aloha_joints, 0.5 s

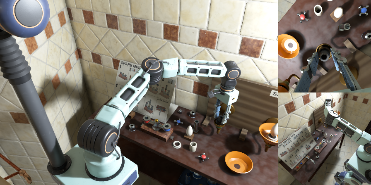R joints -12 78 -76 65 -108 -83 150, 626 -212 172, -1 0 -100, 36 93 -1, 40. Torso joints 411. Camera -255 -458 991, 59 53 -61, 64 -77 -6
[-0.204, 1.354, -1.325, 1.138, -1.881, -1.448, 2.624, 0.29, 0.411]

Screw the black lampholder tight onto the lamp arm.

[-0.179, 1.300, -1.230, 1.123, -1.980, -1.404, 1.590, 0.29, 0.411]
